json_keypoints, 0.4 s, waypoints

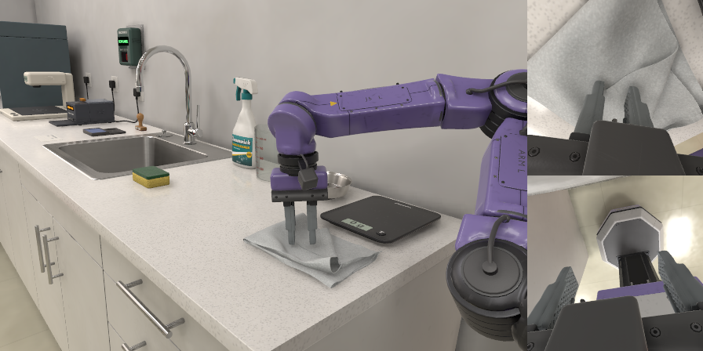R 353 63 1061, 0 0 -100, 0 -100 0, 94. L 69 563 934, 7 -8 -99, 67 -73 10, 26. Camera -431 117 1238, 64 71 -28, 75 -66 3
{"right": {"points": [353.0, 63.0, 1181.3, 352.8, 120.1, 1061.4, 352.6, 6.1, 1061.2]}, "left": {"points": [60.0, 572.1, 1053.6, 84.0, 546.3, 936.6, 53.1, 579.8, 931.8]}}

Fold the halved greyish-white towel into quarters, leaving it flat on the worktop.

{"right": {"points": [352.9, 62.7, 1181.4, 352.6, 119.9, 1061.5, 352.5, 5.9, 1061.4]}, "left": {"points": [60.0, 572.0, 1046.4, 84.2, 546.5, 929.4, 53.2, 579.9, 924.7]}}
